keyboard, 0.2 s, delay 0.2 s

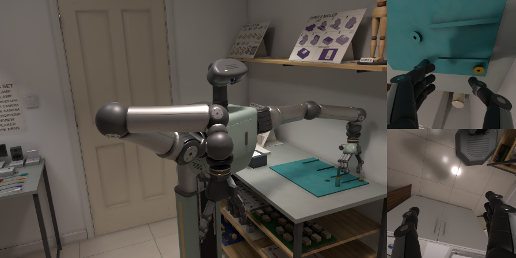R 53 504 788, -1 100 0, 75 1 66, 126, tips 0 -75 145, 23 74 147, 0 74 147, -23 74 147. L 824 719 1573, -12 95 -29, 97 18 19, 65, tips 0 43 145, 23 -40 147, 0 -40 147, -23 -40 146. Base. Camera 800, -1 27 96, 100 5 0

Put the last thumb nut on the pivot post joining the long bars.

L> d12 r2 w1 i4 q7 l1 x25 index 0 -1 0 middle 0 -1 0
